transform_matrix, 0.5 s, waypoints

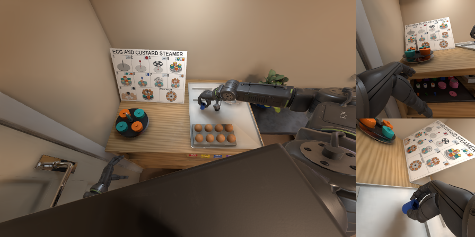R 479 -267 72, 0 -1 -100, 84 55 -1, 21, tips 13 22 104, 20 55 106, 5 56 105, -8 34 52, -17 33 47. L 265 216 9, 27 -57 -78, -96 -9 -27, 81, tips 13 10 103, 18 -89 104, 3 -90 105, -11 -90 102, -24 -88 86. Base. Head -15 60. Camera 115 -18 631, 48 -13 -87, -26 -97 0
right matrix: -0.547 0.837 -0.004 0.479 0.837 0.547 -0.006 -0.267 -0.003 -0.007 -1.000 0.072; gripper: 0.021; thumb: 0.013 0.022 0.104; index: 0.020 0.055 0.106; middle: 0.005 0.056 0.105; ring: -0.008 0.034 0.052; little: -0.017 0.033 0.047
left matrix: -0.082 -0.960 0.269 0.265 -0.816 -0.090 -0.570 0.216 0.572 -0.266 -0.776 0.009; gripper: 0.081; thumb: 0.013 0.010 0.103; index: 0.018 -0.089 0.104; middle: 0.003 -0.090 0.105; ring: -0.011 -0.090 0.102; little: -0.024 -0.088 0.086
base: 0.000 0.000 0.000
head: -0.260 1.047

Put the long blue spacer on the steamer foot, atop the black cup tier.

right matrix: -0.734 0.679 -0.002 0.485 0.679 0.734 -0.001 -0.138 0.001 -0.002 -1.000 0.108; gripper: 0.006; thumb: 0.014 0.032 0.102; index: 0.020 0.050 0.104; middle: 0.005 0.053 0.104; ring: -0.008 0.034 0.049; little: -0.018 0.034 0.044
left matrix: -0.082 -0.960 0.268 0.265 -0.815 -0.090 -0.572 0.216 0.573 -0.265 -0.775 0.009
